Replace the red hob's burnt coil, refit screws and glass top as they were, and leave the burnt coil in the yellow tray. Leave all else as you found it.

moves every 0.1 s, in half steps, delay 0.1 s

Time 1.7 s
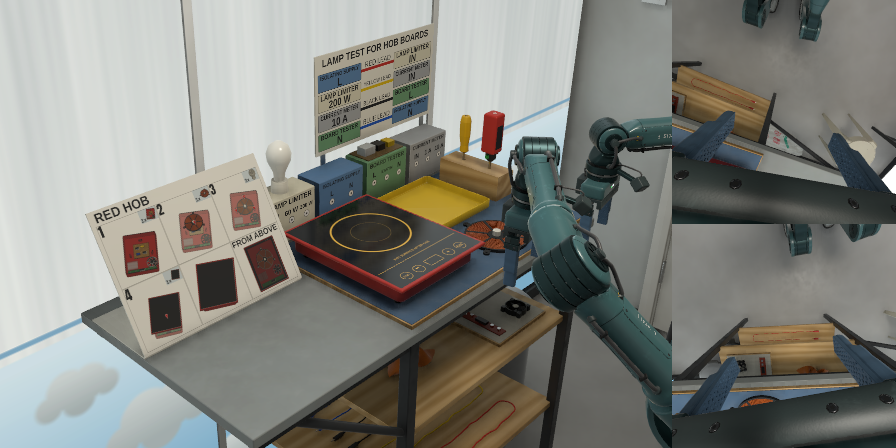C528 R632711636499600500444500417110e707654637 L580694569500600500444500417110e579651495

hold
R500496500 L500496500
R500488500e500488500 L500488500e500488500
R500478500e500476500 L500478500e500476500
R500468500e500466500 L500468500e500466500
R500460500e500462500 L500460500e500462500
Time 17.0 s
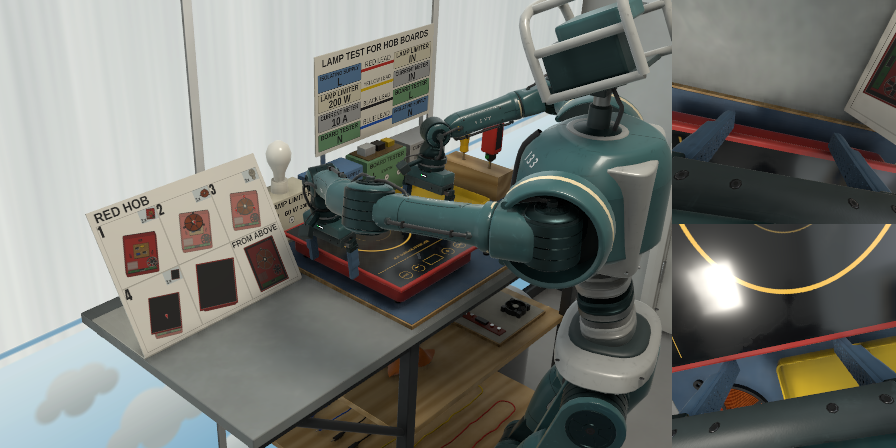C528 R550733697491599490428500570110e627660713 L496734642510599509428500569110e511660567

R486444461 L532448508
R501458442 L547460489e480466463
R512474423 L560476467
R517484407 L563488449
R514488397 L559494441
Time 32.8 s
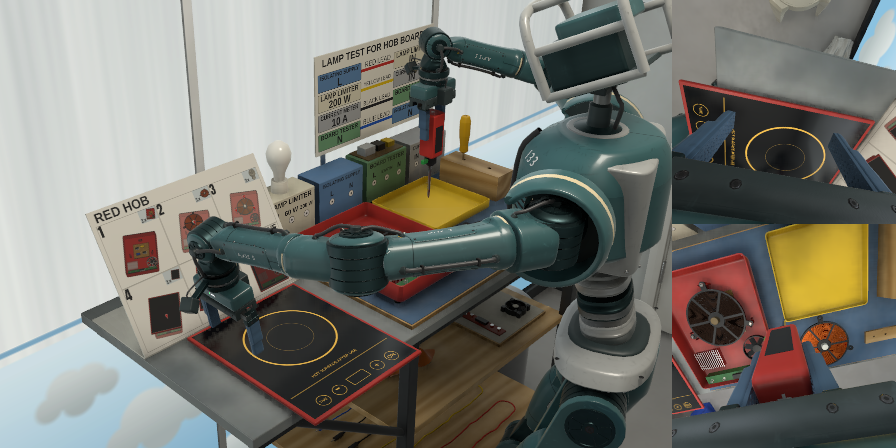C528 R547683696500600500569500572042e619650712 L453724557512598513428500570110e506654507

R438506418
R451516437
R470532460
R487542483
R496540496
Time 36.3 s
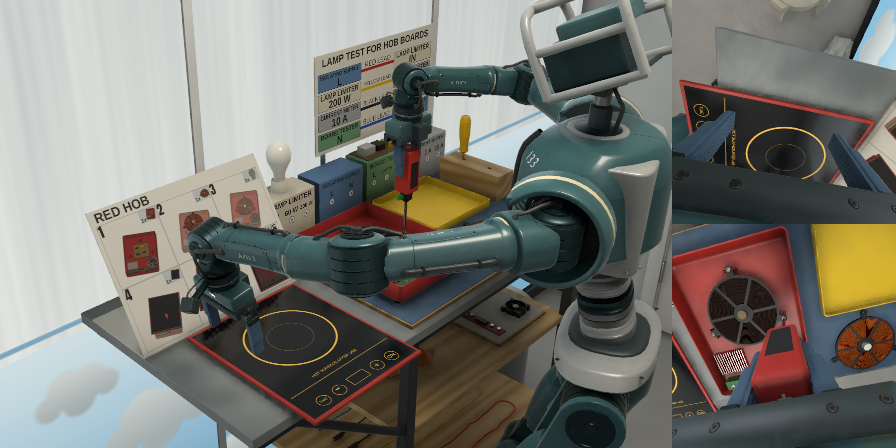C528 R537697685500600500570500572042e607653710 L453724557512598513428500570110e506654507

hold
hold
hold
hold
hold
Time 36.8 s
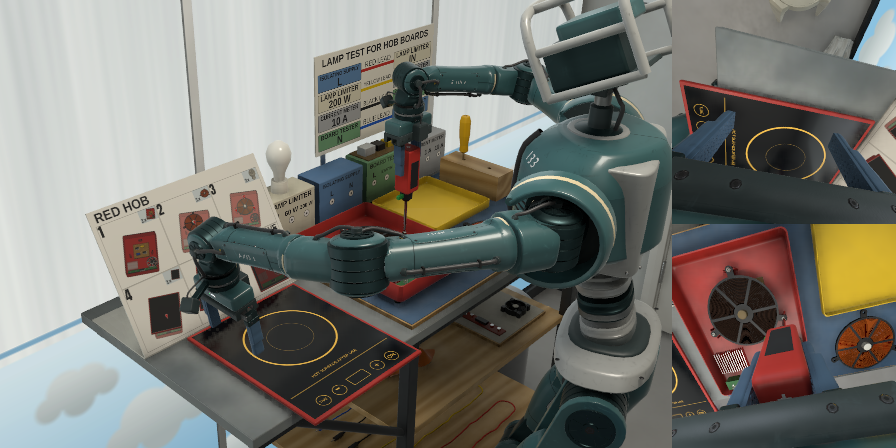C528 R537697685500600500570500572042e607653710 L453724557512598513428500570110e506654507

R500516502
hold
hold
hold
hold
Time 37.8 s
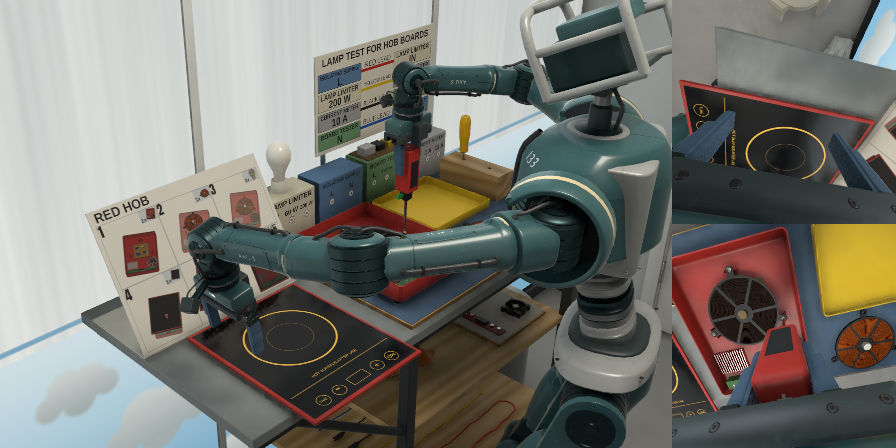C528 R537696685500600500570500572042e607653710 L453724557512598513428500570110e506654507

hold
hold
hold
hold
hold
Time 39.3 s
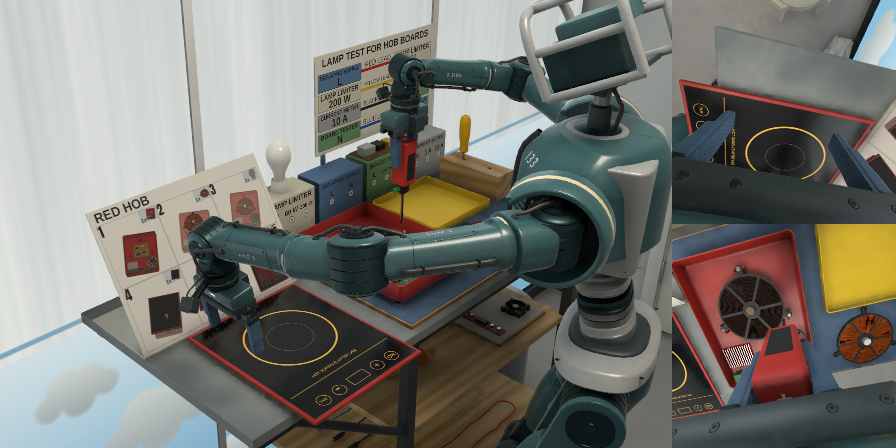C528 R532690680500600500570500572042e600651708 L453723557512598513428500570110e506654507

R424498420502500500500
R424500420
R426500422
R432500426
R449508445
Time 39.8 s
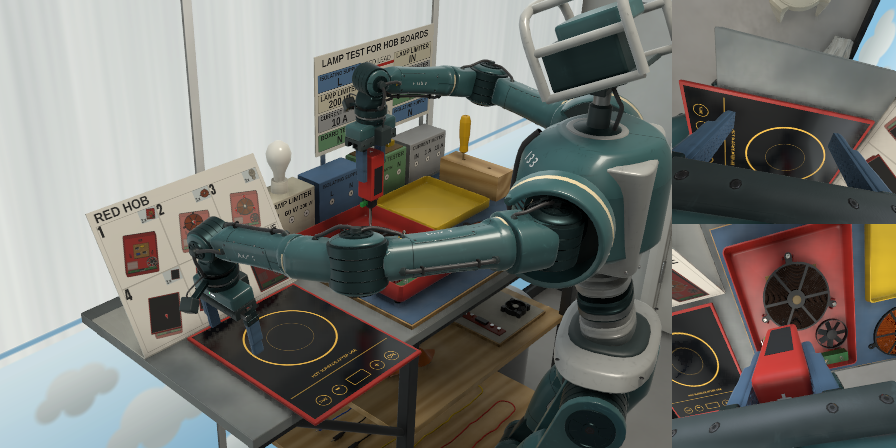C528 R511690657501600500569499572042e577649694 L453724557512598513428500570110e506654507

R470516468
R489514487
hold
hold
hold
R498506500e500496500
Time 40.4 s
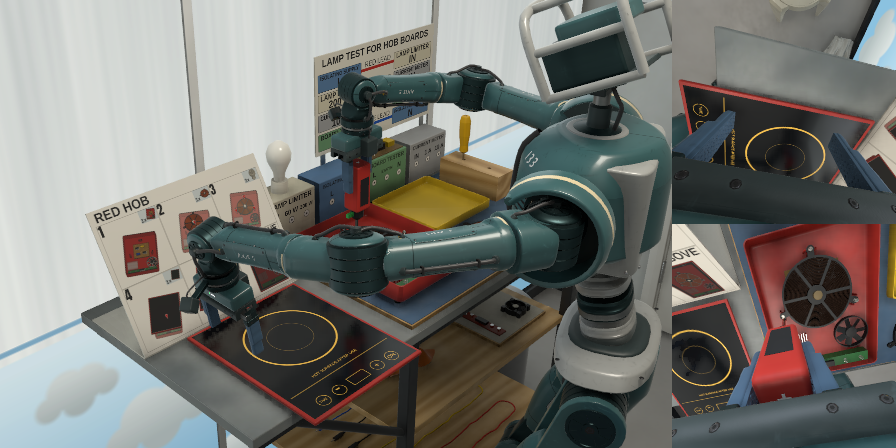C528 R508693654500600500570500572042e573650691 L453724557512598513428500570110e506654507

R498514500
R498516498
R500516498
R500514500
R500512500
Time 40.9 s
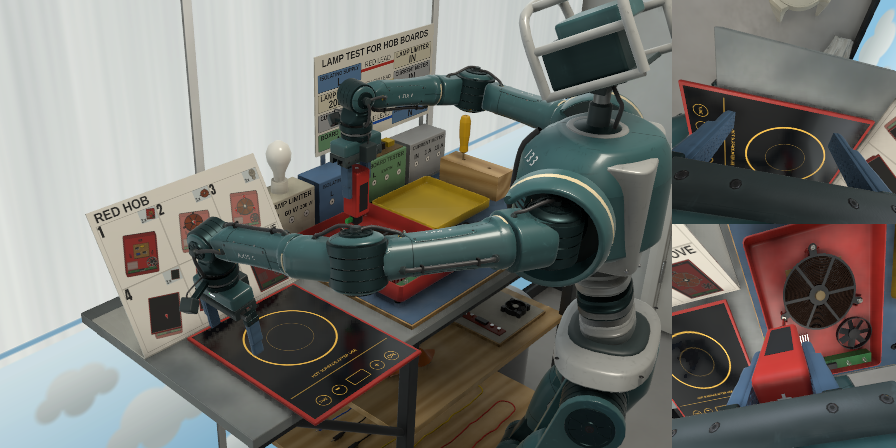C528 R508697654500600500570500572042e573652691 L453724557512598513428500570110e506654507

R500512500
R500516500
R500518500
hold
hold
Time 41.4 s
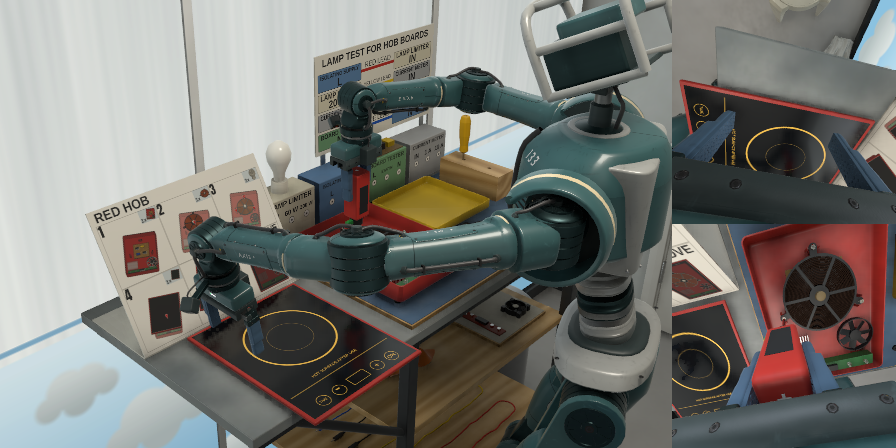C528 R508697654500600501570499572042e573652690 L454723557512598513428500570110e506653507

hold
hold
hold
hold
hold
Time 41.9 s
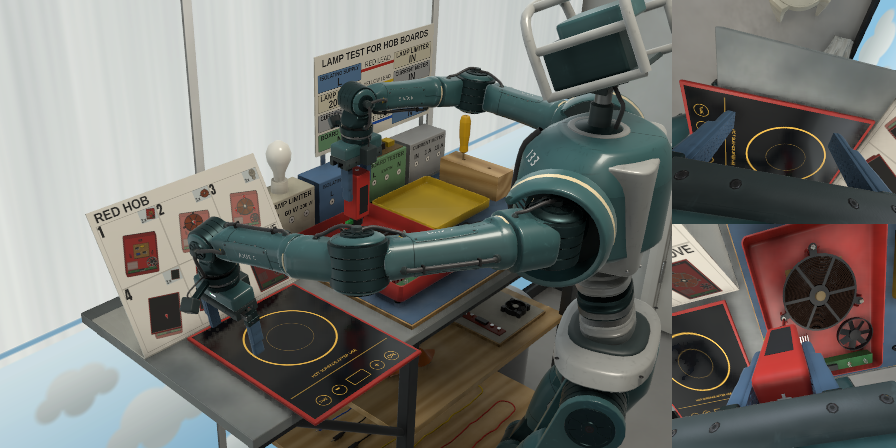C528 R508697654500600501570499572042e573652690 L454724557512598513428500570110e506654507

R500518502
hold
hold
R498518500
hold
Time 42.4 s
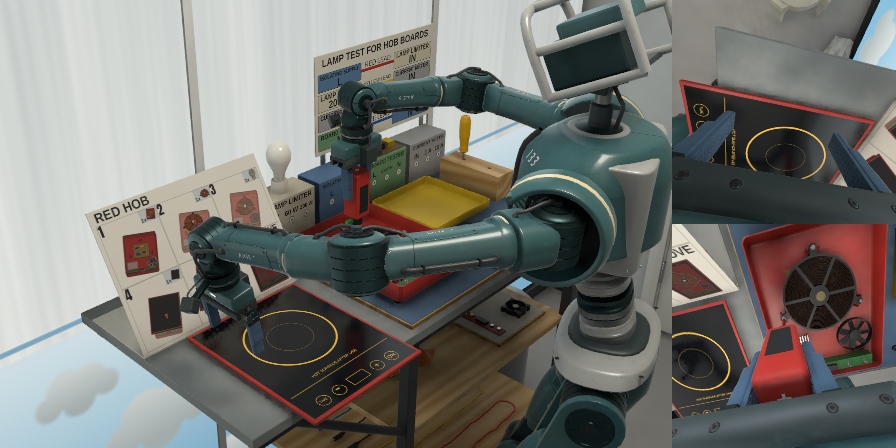C528 R508697654500600501570500572042e573651690 L454723557512598513428500570110e506654507

R500518500
hold
R500518502
hold
hold
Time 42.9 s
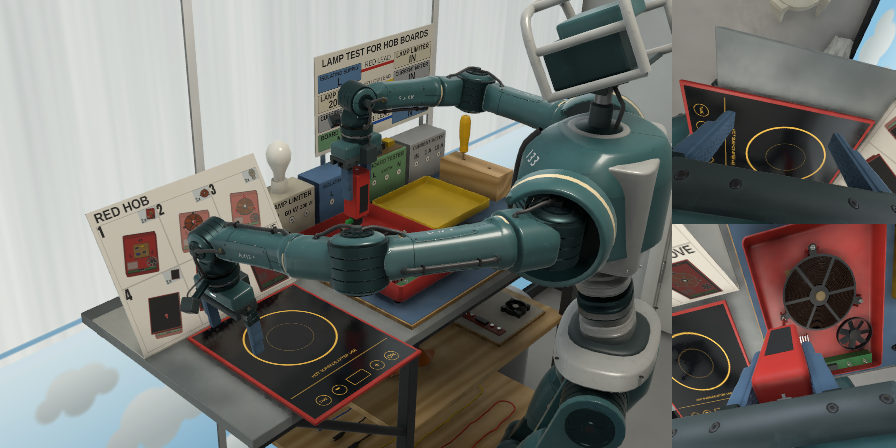C528 R508697654500600501570499572042e573651690 L454723557512598513428500570110e506654507

R500518500
hold
hold
hold
R500516500
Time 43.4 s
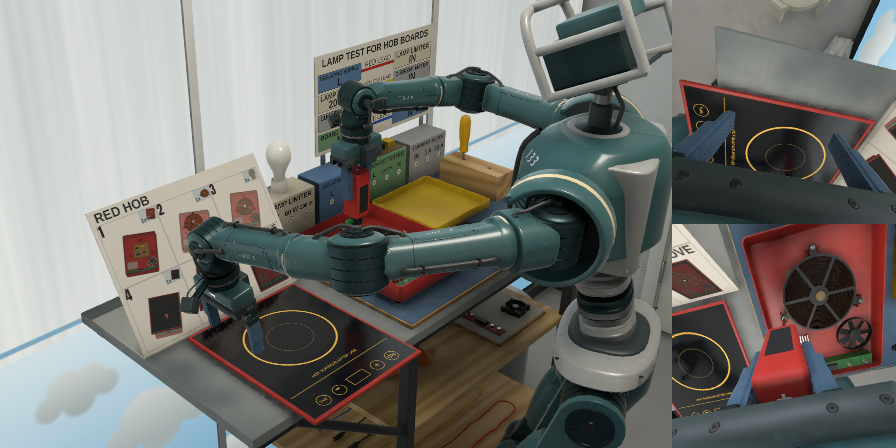C528 R508697654500600501570499572042e573651690 L453723557512598513428500570110e506654507

hold
R500514502
hold
hold
hold
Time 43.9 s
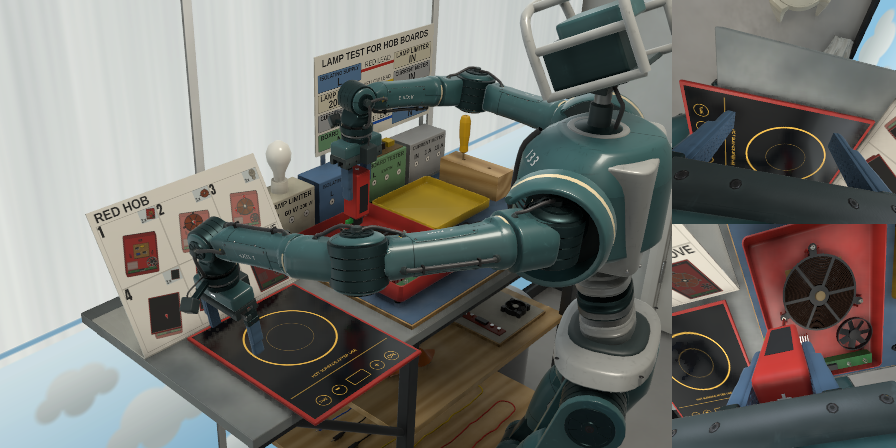C528 R508697654500600501570500572042e573651691 L453724557512598513428500570110e506654507

hold
hold
hold
R498516500
hold
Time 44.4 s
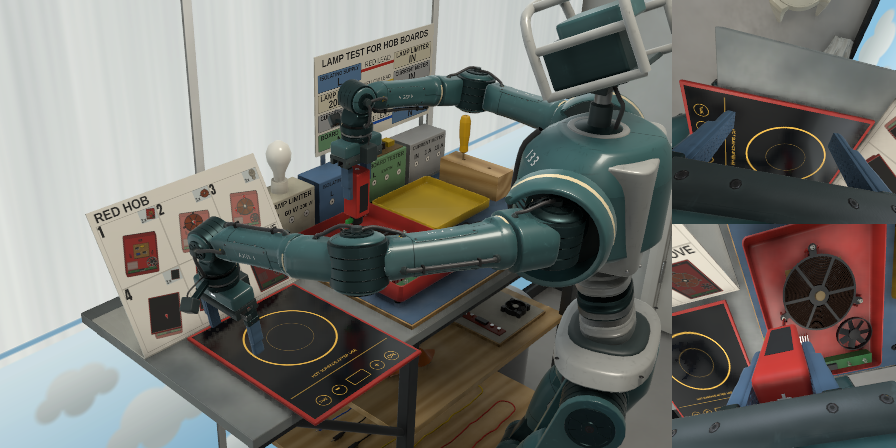C528 R508697654500600501570500572042e573651690 L453723557512598513428500570110e506654507

hold
hold
hold
hold
hold
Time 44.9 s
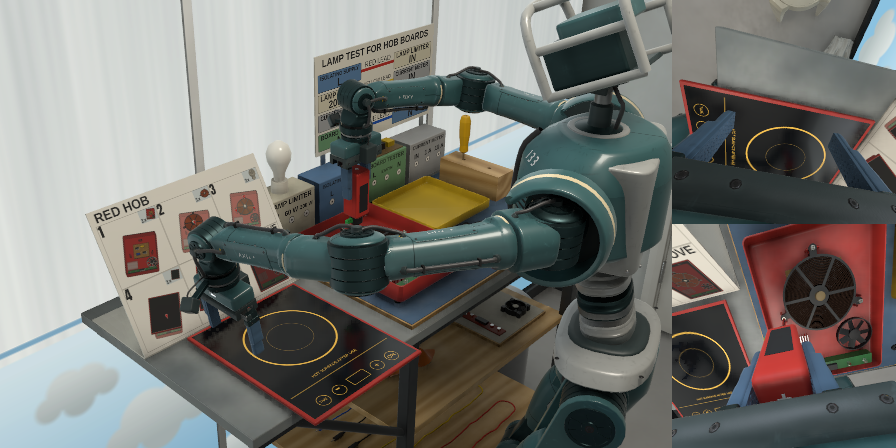C528 R508696654500600501570499572042e572651690 L453723557512598513428500570110e506654507

hold
R500500500
R500482502
R497464510
R497458522
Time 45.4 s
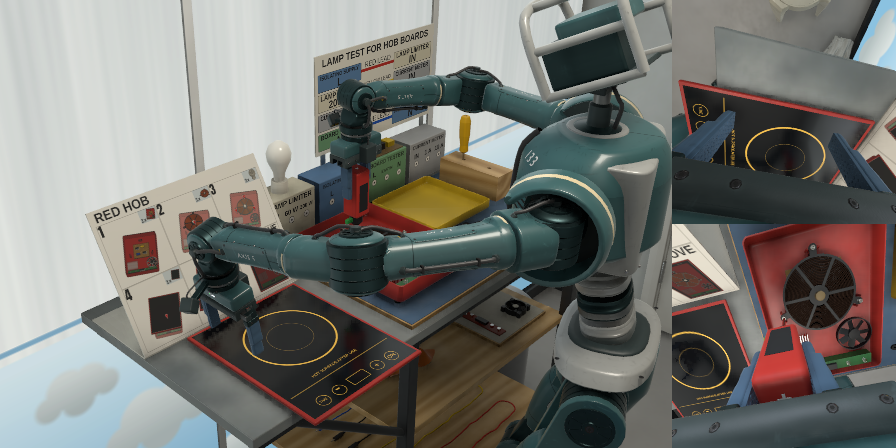C528 R508695654500600500570500572042e573650690 L453724557512598513428500570110e506654507

R491472552
R486490581
R483498597
R483498599
R483498595
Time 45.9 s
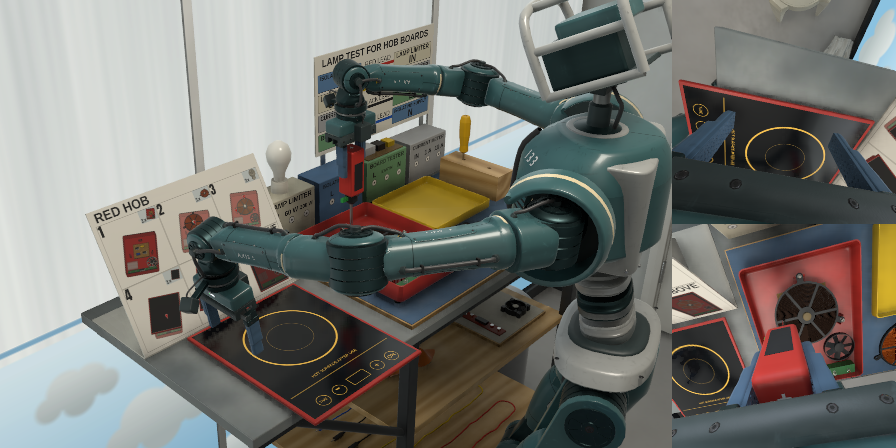C528 R504690673500600500570500572042e576648693 L453724557512598513428500570110e506653507

R485500587
R488508563
R492514536
R497512514
hold
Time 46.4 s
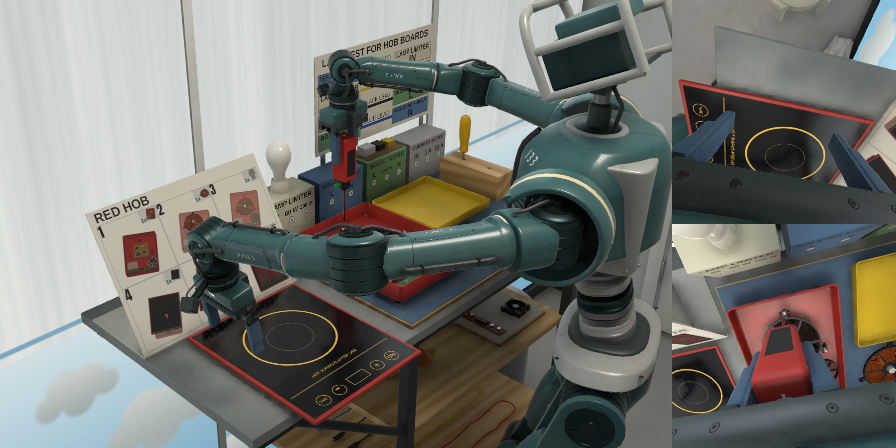C528 R501692690500600500570500572042e575649693 L453724557512598513428500570110e506654507

hold
hold
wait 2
R498508502
R498516502
R498518502
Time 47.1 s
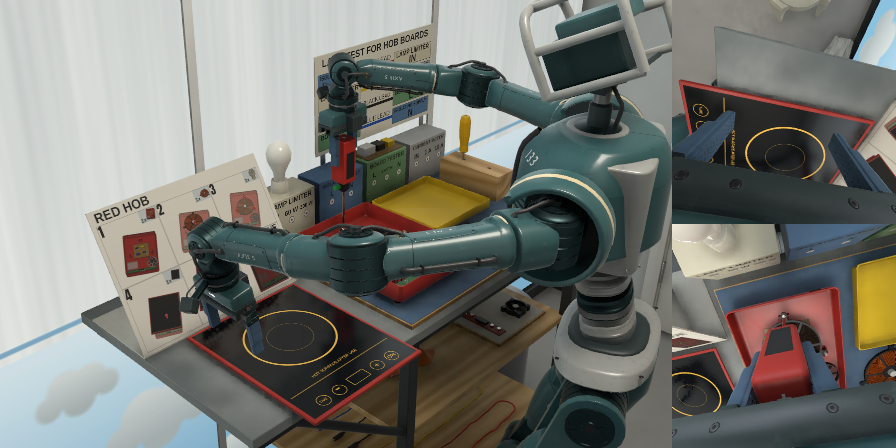C528 R501695690500600500570500572042e575650693 L453724557512598513428500570110e506654507

R498514500
R500514500
R500514500
R500514500
R500516500
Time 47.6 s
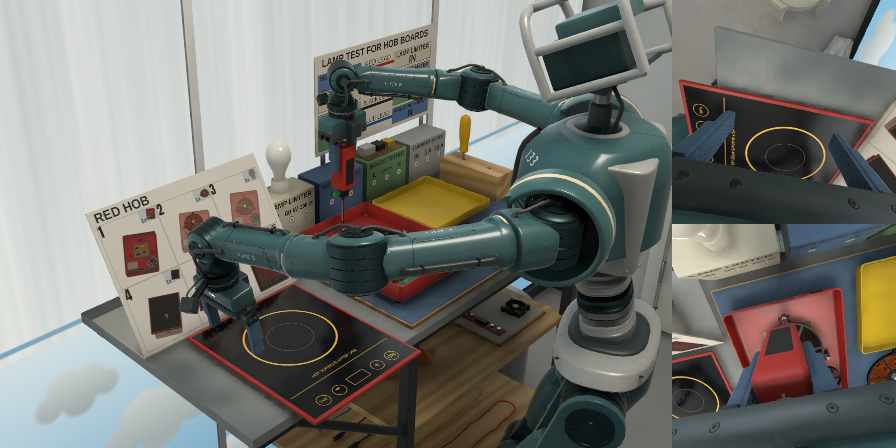C528 R501698690500600501570499572042e575651693 L453723557512598513428500570110e506653507

R500518500
hold
hold
hold
R500518500
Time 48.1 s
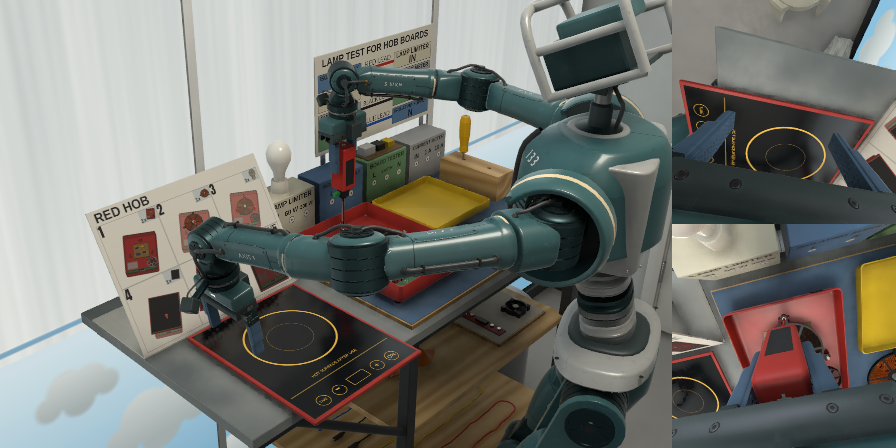C528 R501698690500600501570499572042e575651693 L453724557512598513428500570110e506654507

hold
hold
hold
hold
hold
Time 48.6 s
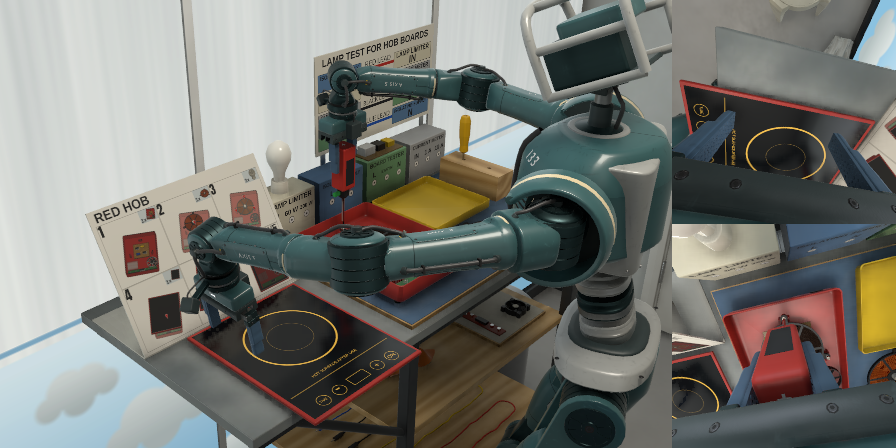C528 R501698690500600501570499572042e575651693 L454724557512598513428500570110e506654507

R500518502
hold
hold
hold
hold
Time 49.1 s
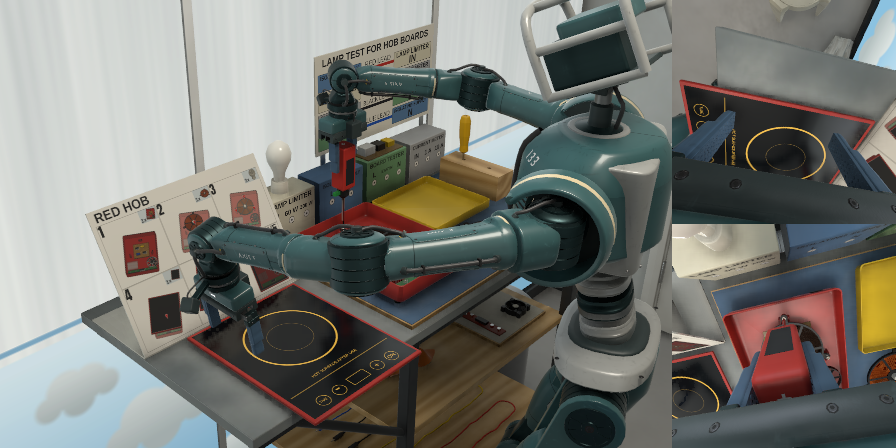C528 R501697690500600501570499572042e575651693 L454723557512598513428500570110e506654507

hold
R500518502
hold
hold
hold
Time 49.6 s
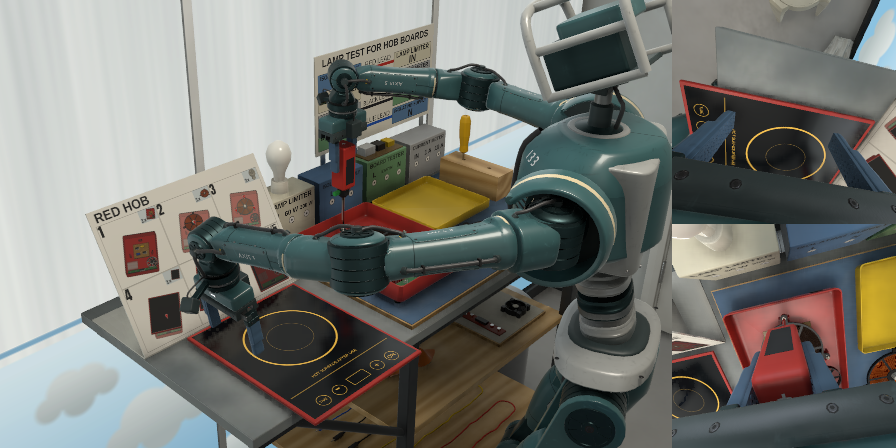C528 R501697690500600501570500572042e575651693 L454723557512598513428500570110e506654507

hold
R500518500
hold
hold
hold
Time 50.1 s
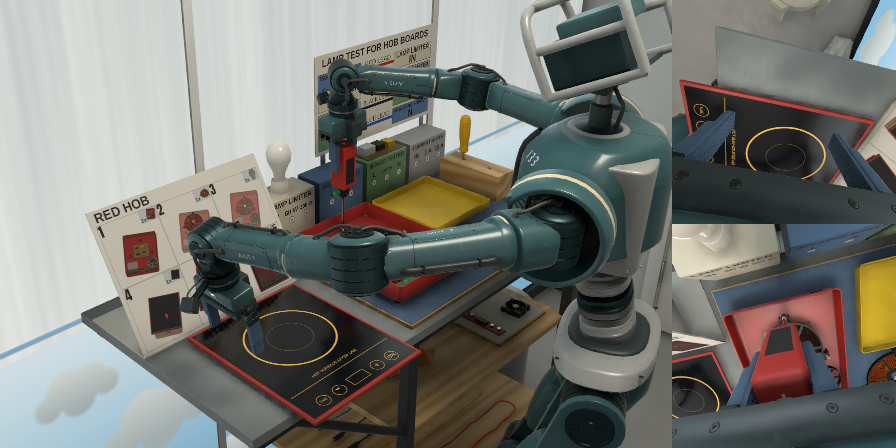C528 R501697690500600501570499572042e575651693 L454723557512598513428500570110e506654507

R500518502
hold
hold
hold
hold
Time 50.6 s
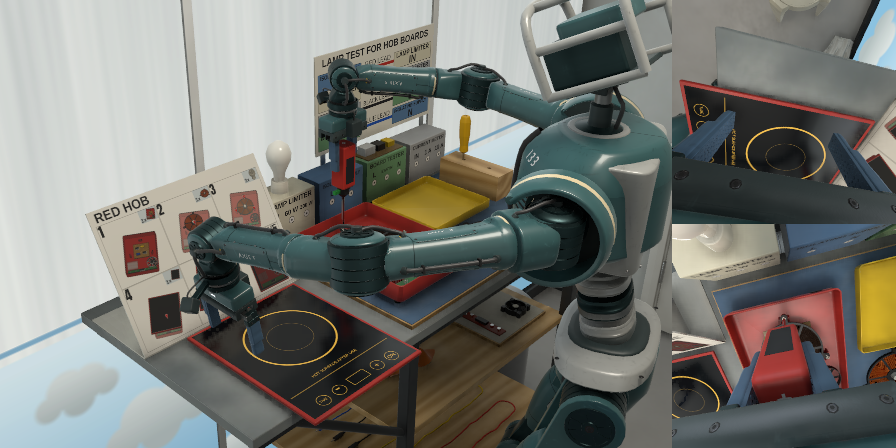C528 R501697690499600501570500572042e575651693 L454723557512598513428500570110e506654507

hold
hold
hold
hold
hold
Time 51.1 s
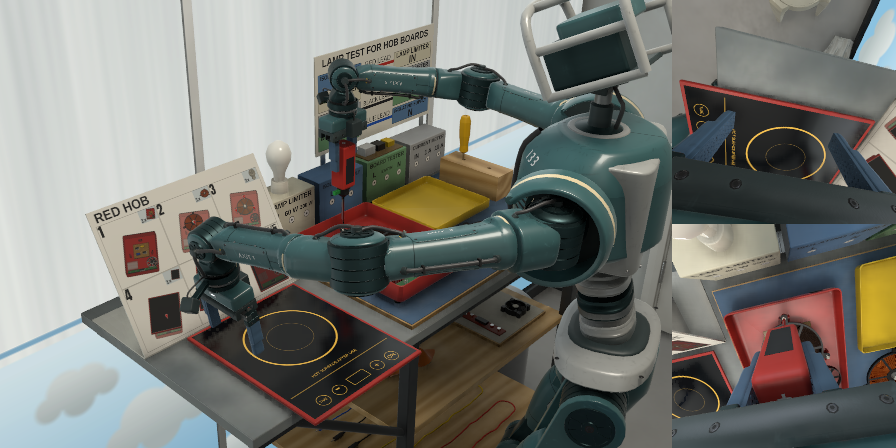C528 R501697690499600501570500572042e575651693 L453723557512598513428500570110e506654507

hold
hold
hold
hold
R500500502
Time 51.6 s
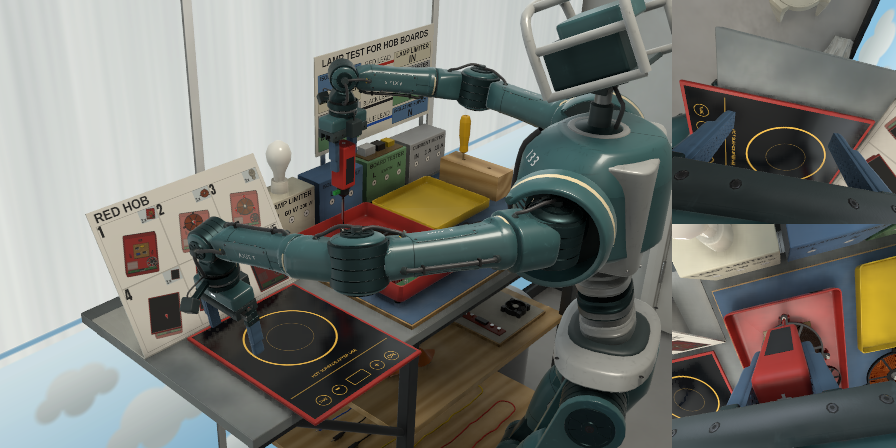C528 R501697690500600501570500572042e575651693 L453723557512598513428500570110e506654507

R500480500
R500458500
R502444500
R516452509
R531464524
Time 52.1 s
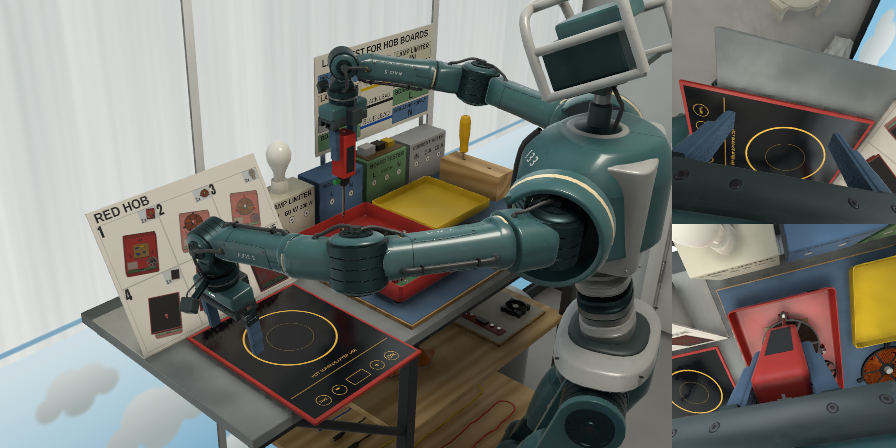C528 R502687691500600501569500572042e576647693 L453724557512598513428500570110e506653507

R558478545
R577488558
R587494563498500500500
R587496563
R585496563
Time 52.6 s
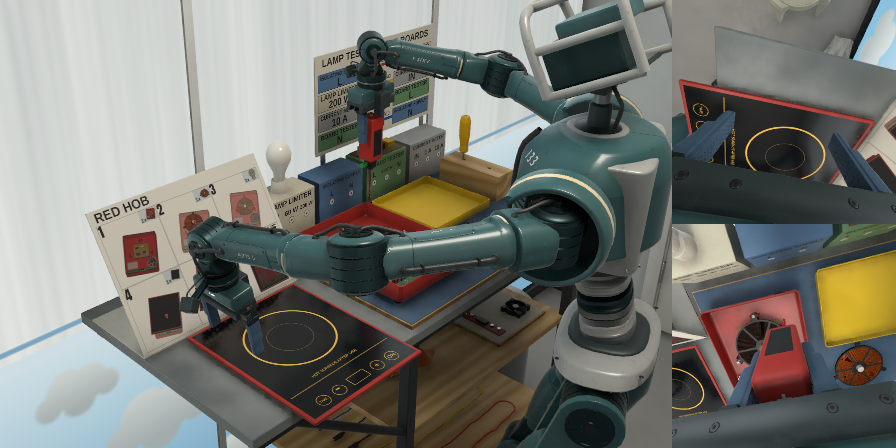C528 R522684706499600500570500572042e595647705 L453724557512598513428500570110e506654507

R585496563
R587496563
R587496565
R587496563
R587496563
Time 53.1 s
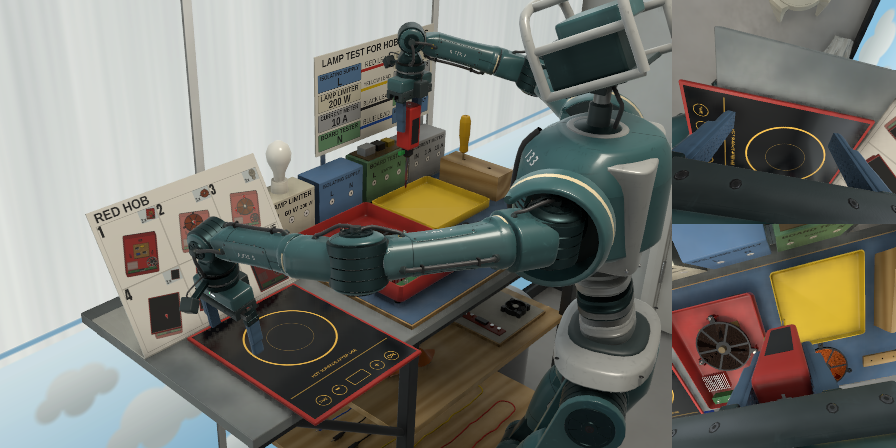C528 R545684723499600500570500572042e617649712 L453724557512598513428500570110e506654507

R585494563
R585494563
R587494565
R587496565
R585496563
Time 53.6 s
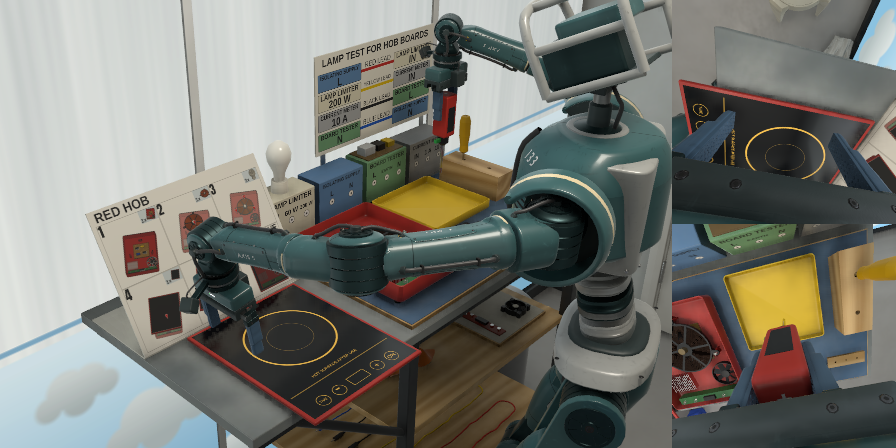C528 R568683741499600501570500572042e634651712 L453724557512598513428500570110e506654507

R585496563498500498500
R587494563
R585494563500500500500
R583496561
R577500556
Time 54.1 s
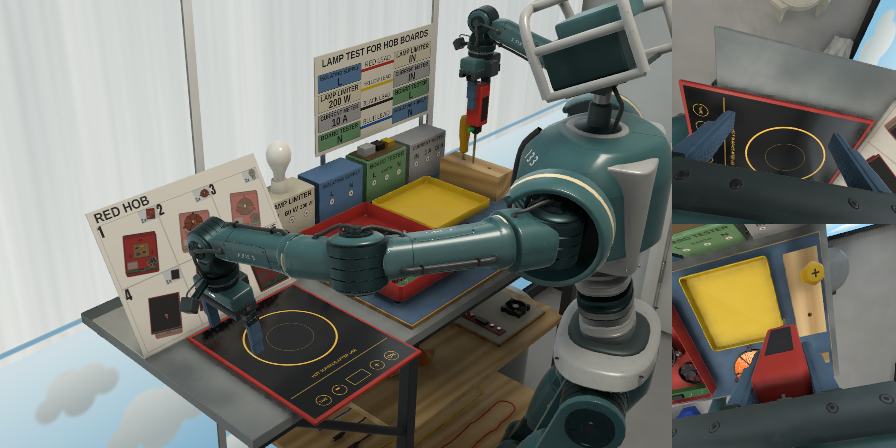C528 R591682758500600500569500572042e644652711 L453724557512598513428500570110e506654507

R554512539
R529520522
R512514509
hold
hold
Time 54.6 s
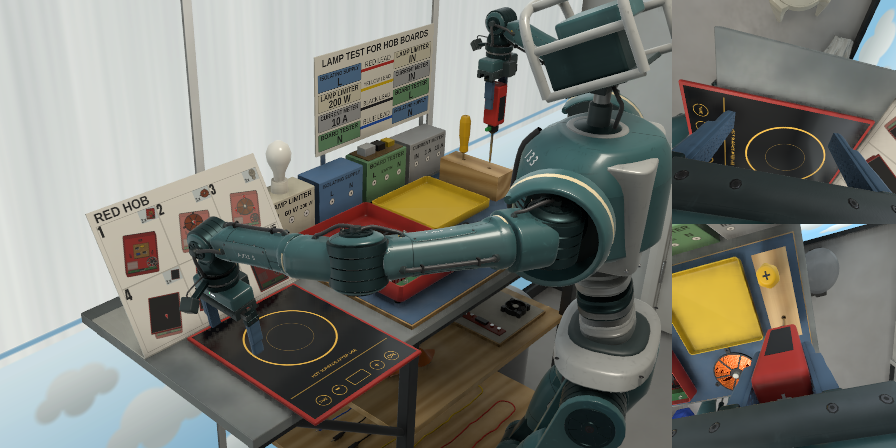C528 R599686764500600500570500572042e647652710 L453724557512598513428500570110e506654507

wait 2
R500506498
R500514498
R500520498
R500522498
R500524500
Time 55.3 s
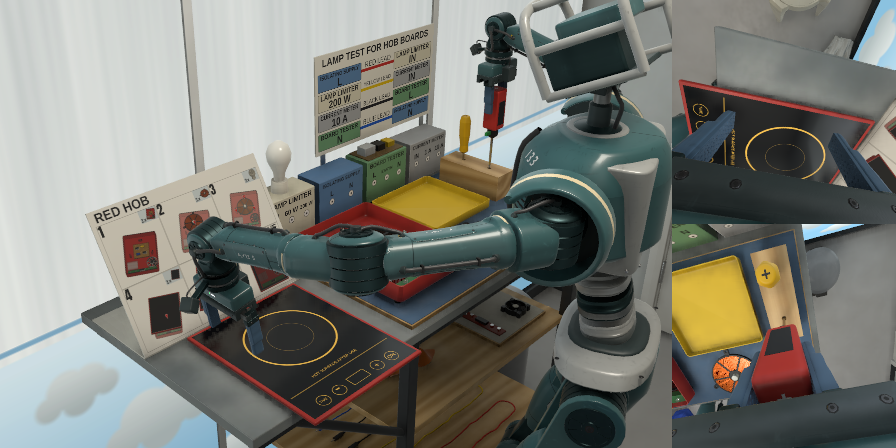C528 R599691763500600500569500572042e648653710 L453724557512598513428500570110e506654507

R500526500
R500534500
R502542498
R502544498
R500540500
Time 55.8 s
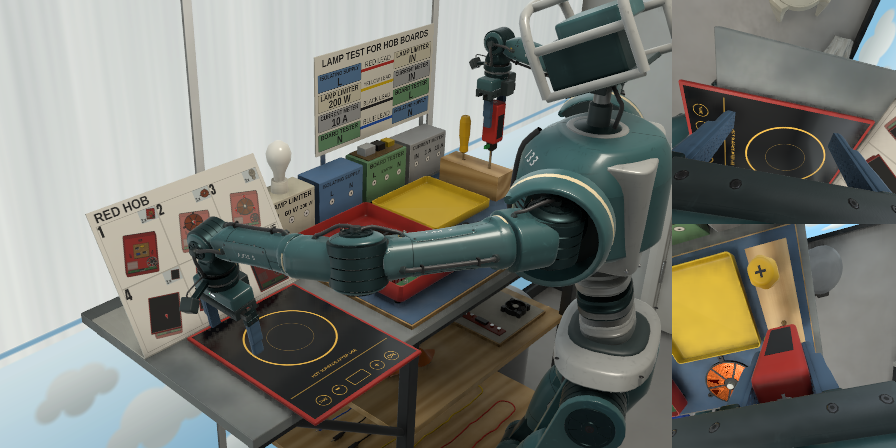C528 R599700763500600500570500572042e650654709 L453724557512598513428500570110e506654507

R500530500
R500520500
R500508498
hold
hold
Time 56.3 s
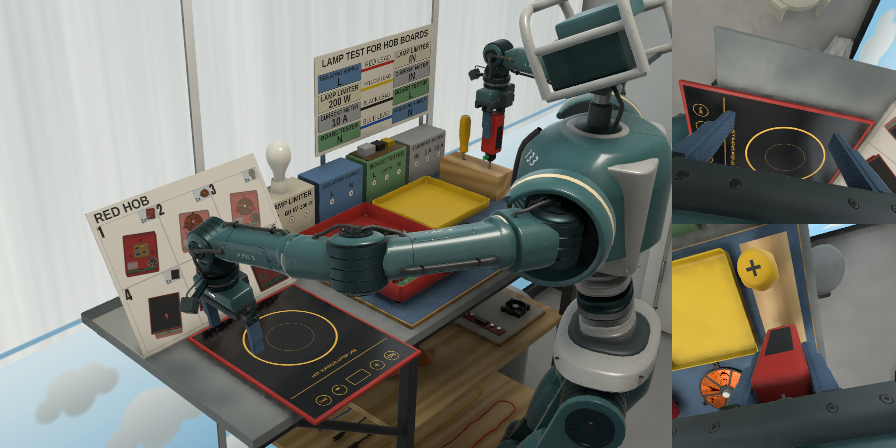C528 R599705763500600500570500572042e651655709 L453724557512598513428500570110e506654507

hold
R500500500500500500524
hold
hold
hold
hold
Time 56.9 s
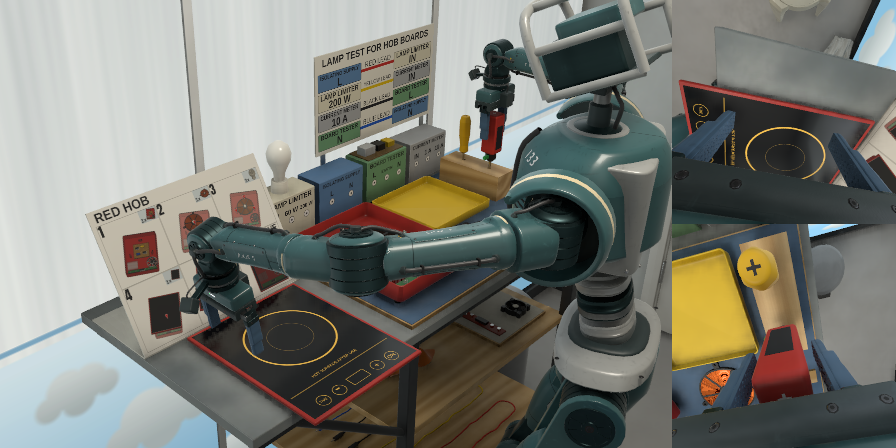C528 R599705763500600500570500572066e651655709 L453724557512598513428500570110e506654507

hold
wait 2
R517492483
R534484466
R545476452
R539476444498496500478e560506473 Le498500500
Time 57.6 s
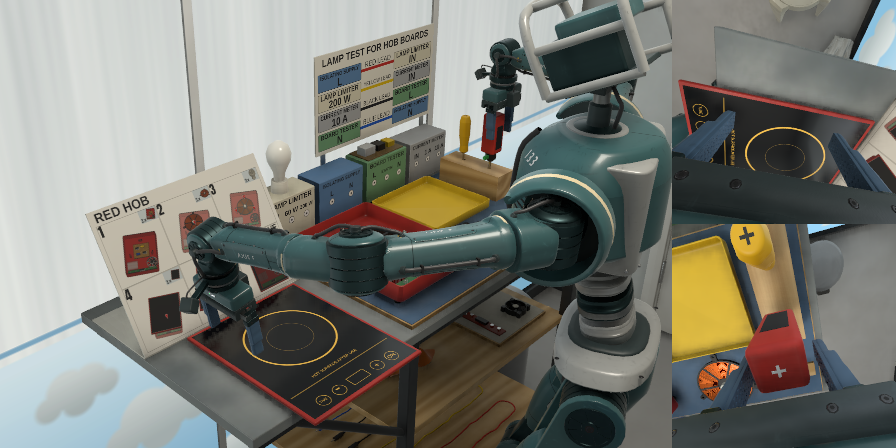C528 R606701756500600501569500572065e659654706 L453724557512598513428500570110e506654507

R501492440498484500500
R457508440498472500500
R433518438498466500500
R427520438498464500500
R425520438500464500500
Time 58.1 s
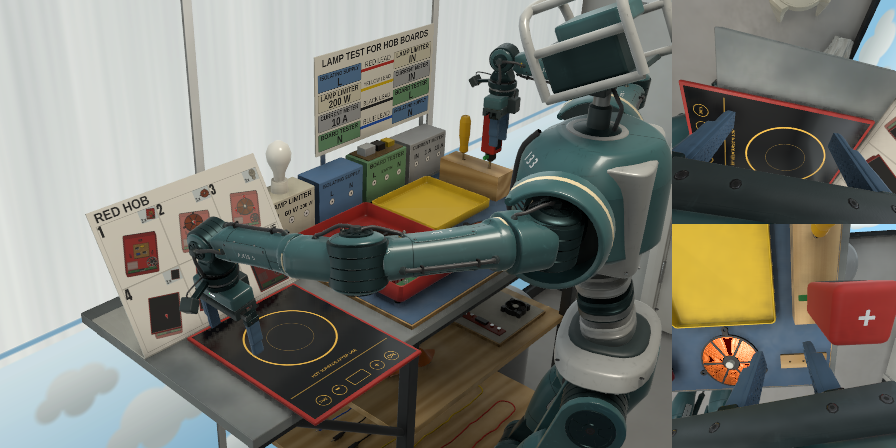C528 R593704739500600500547500588044e661655705 L453724557512598513428500570110e506654507

R425520440500464500500
R427520440498464500500
R427520440498464500500e453498517
R425520440500464502500e447496519
R425520438500464502500e443496517 Le502496502
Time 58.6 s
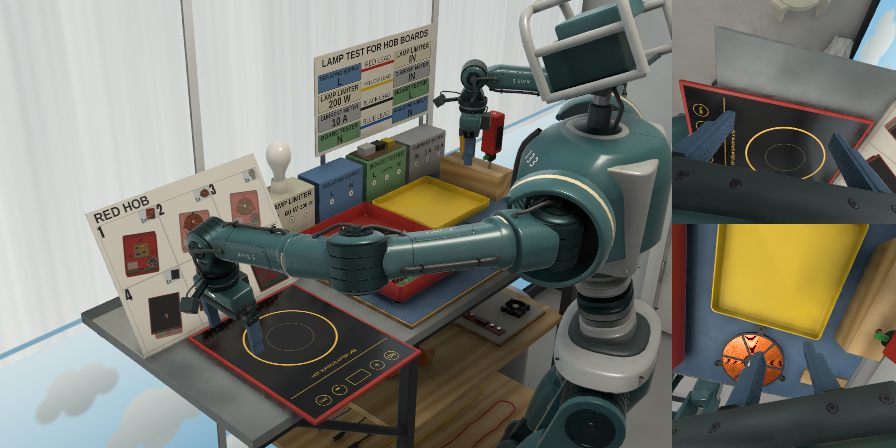C528 R573710722500600500515500599044e649655710 L453724557512598513428500570110e506653507

R425520438500464500500e437502517
R427518440500466500500e433504514
R427518440498466500500e429506510
R425518440498464502500e426504506
R425520440500464502500e420506502
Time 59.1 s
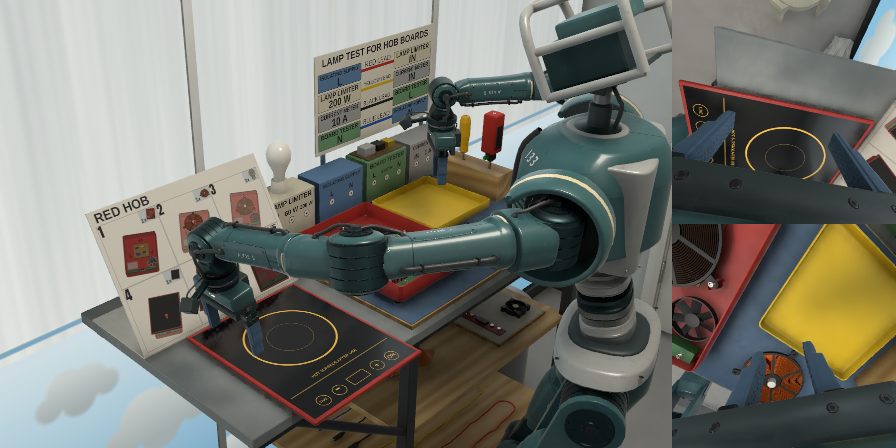C528 R555714708500600500485500599044e630656713 L453724557512598513428500570110e506653507

R427520440500464500500e420506498
R427520440500464500500e420504494
R425520440500464502500
R425518438500464502500
R427520438500466500500
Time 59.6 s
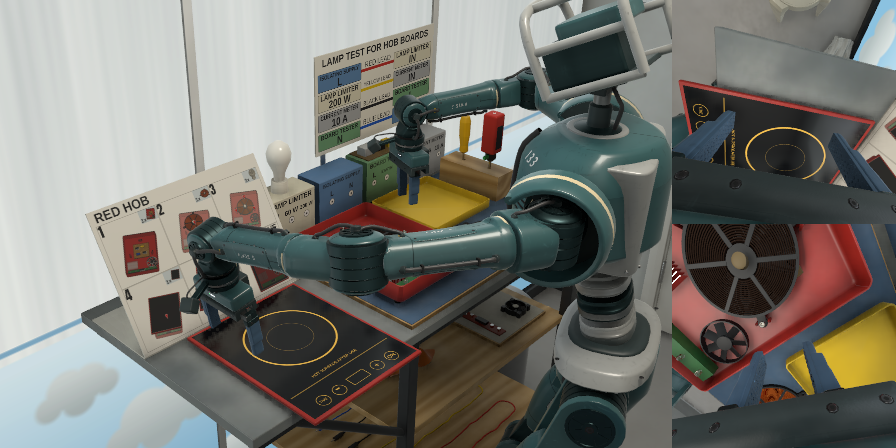C528 R533720689500600500450500587044e607658710 L453724557512598513428500570110e506653507

R427520440500466500500
R427520442500466500500
R437516448500468502500
R448512457500474502500
R471508476
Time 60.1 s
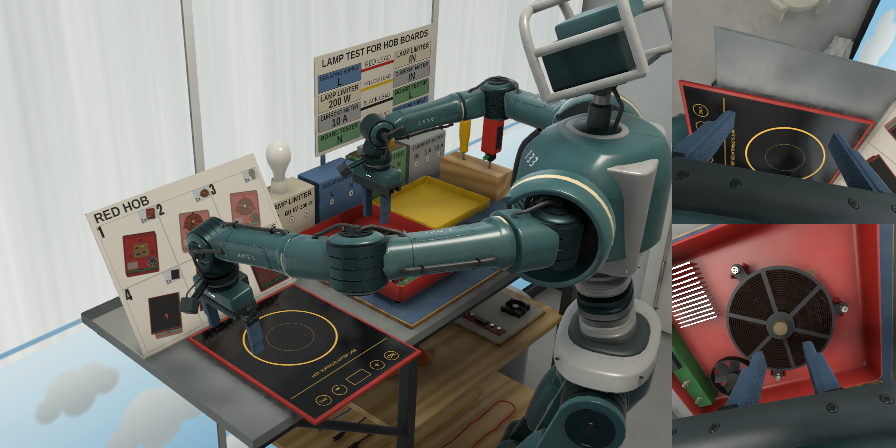C528 R517725676500600500428500570044e588661702 L453724557512598513428500570110e506653507

R490502491500496500500
R500500500
hold
R500504500500500500492
R502516498
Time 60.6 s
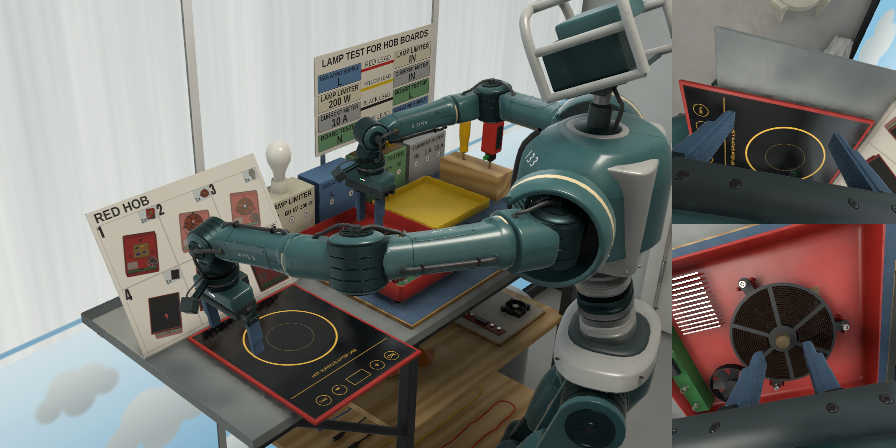C528 R516725675500600500428500570039e586661701 L453724557512598513428500570110e506653507

R504532496
R504538496
R500534500
R500532500
R500528500
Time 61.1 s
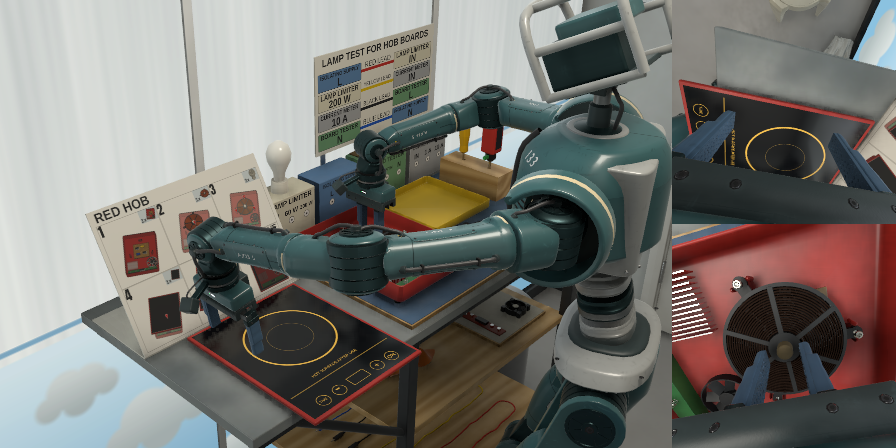C528 R517735675501600500428500570036e586665700 L453724557512598513428500570110e506653507

R500518500
hold
hold
R500498500500500502464
hold
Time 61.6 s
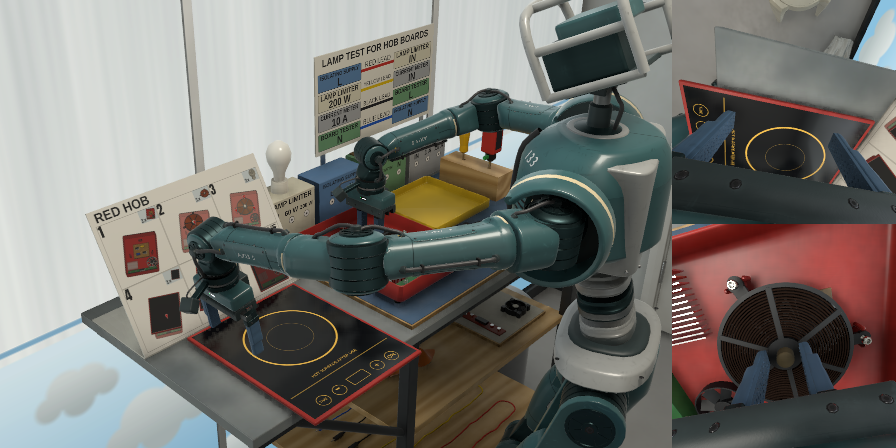C528 R517736675500600500428500570030e586666700 L453724557512598513428500570110e506653507

hold
hold
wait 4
R500496500
R500492500
R500490500
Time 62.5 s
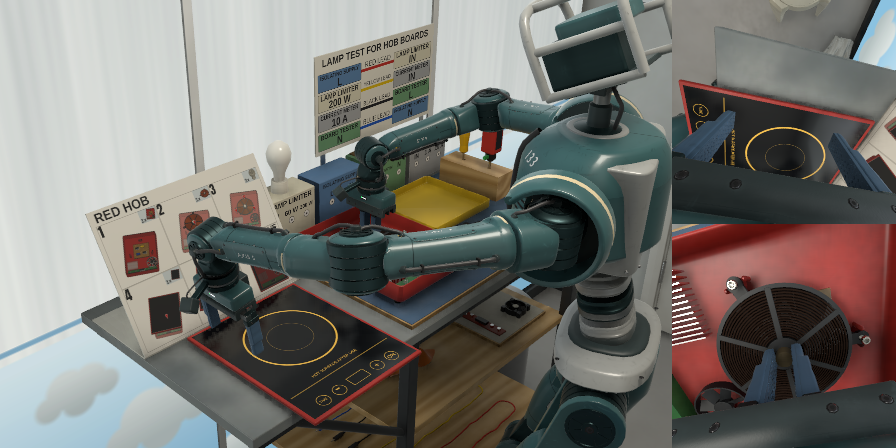C528 R517736675500600500428500570019e586666700 L453724557512598513428500570110e506653507

R500488500
hold
hold
hold
R500476500
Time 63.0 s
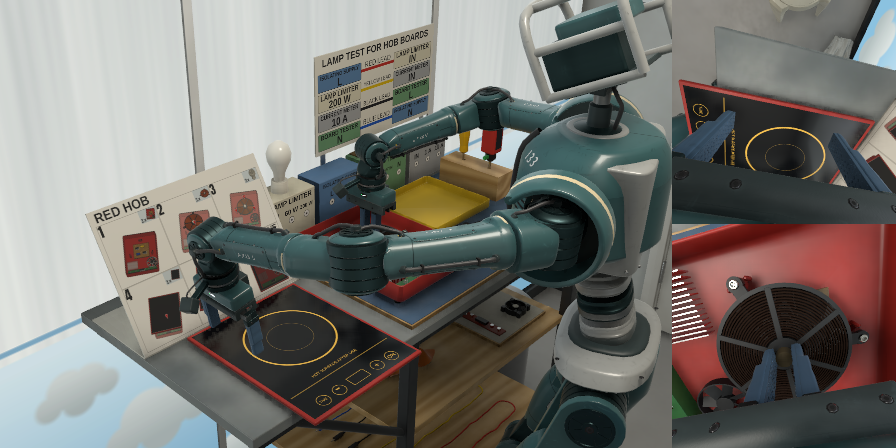C528 R517734675500600500428500570019e586665700 L453724557512598513428500570110e506653507

R502456502
R509446513
R522452529
R541470554
R556490575
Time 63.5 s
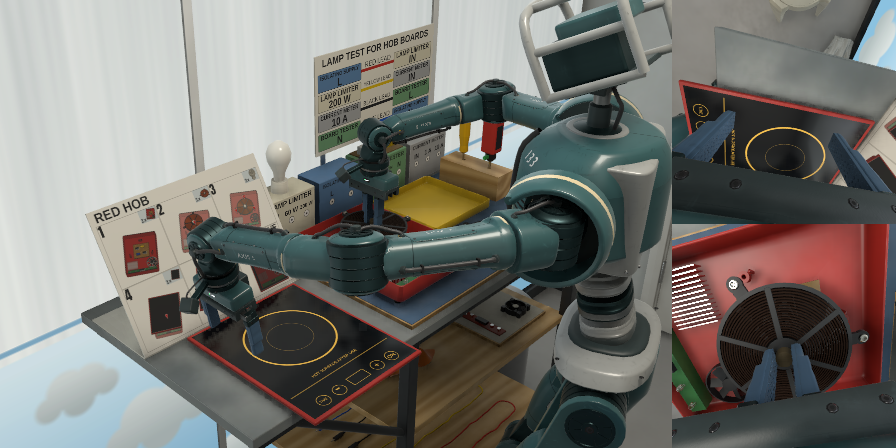C528 R520724679499600500428499569019e593660705 L453724557512598513428500570110e506653507

R563500584498500498500e570492530
R563500586e575492526
R561498584500502500500e573490522
R563498584
R561496586
